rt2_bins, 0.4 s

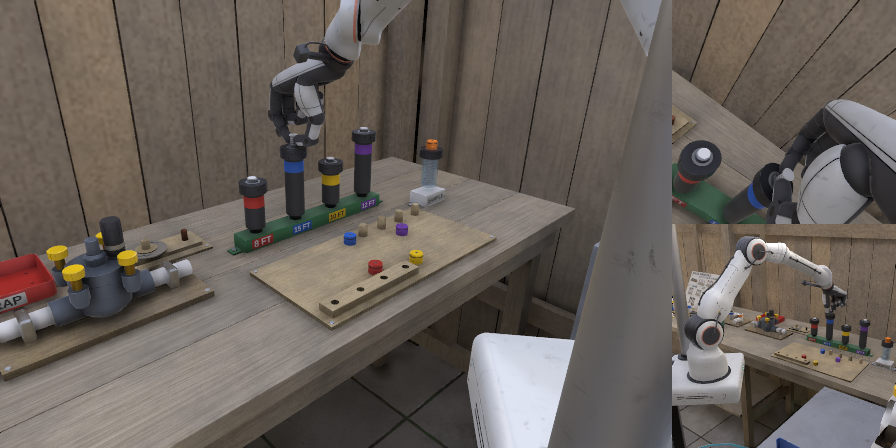R 652 488 968, 8 8 -99, 61 78 11, 0, tips 24 50 154, 26 80 157, 9 63 94, -14 59 84, -31 57 76. Base. Camera -270 280 1218, 90 12 -41, 13 -99 1

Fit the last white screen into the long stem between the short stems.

0 128 128 128 128 128 128 247 128 125 128 128 131 128 128 128 128 128 128 128 128 128 128 128 128 128
